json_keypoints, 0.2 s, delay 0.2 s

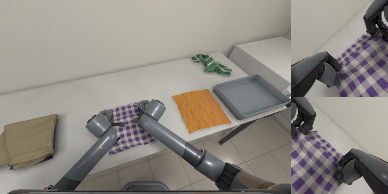R 503 12 860, 0 -1 -100, 92 39 0, 0, tips 18 43 121, 25 59 124, 6 59 123, -13 57 121. L 447 192 861, -1 2 -100, -98 -22 0, 0, tips 18 -42 121, 25 -58 124, 6 -59 124, -13 -55 121. Base. Head 0 52. Camera 125 0 1504, 62 0 -78, 0 -100 0
{"right": {"points": [503.5, 13.4, 979.6, 494.1, 8.6, 859.6, 512.6, 16.3, 859.5], "thumb": [17.6, 42.7, 120.7], "index": [24.6, 59.3, 123.6], "middle": [5.6, 59.3, 123.0], "ring": [-13.4, 56.5, 121.2]}, "left": {"points": [447.8, 189.9, 981.1, 437.1, 190.0, 861.2, 456.8, 194.4, 861.1], "thumb": [17.5, -42.2, 121.4], "index": [24.5, -58.4, 124.0], "middle": [5.6, -59.5, 124.1], "ring": [-13.3, -54.6, 120.9]}, "base": [0.0, 0.0, 0.000], "head": [-0.001, 0.902]}

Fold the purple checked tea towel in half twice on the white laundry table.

{"right": {"points": [506.1, 13.7, 1031.4, 502.6, 11.6, 911.0, 521.0, 19.3, 912.0], "thumb": [20.0, 60.8, 112.1], "index": [23.6, 46.5, 118.8], "middle": [5.6, 54.8, 121.1], "ring": [-13.6, 56.8, 121.1]}, "left": {"points": [449.8, 190.5, 1033.0, 445.2, 192.3, 912.7, 464.6, 196.7, 913.7], "thumb": [20.5, -62.6, 111.8], "index": [23.6, -43.6, 118.1], "middle": [5.6, -52.6, 121.3], "ring": [-13.4, -55.2, 120.9]}, "base": [0.1, 0.0, 0.000], "head": [-0.003, 0.902]}
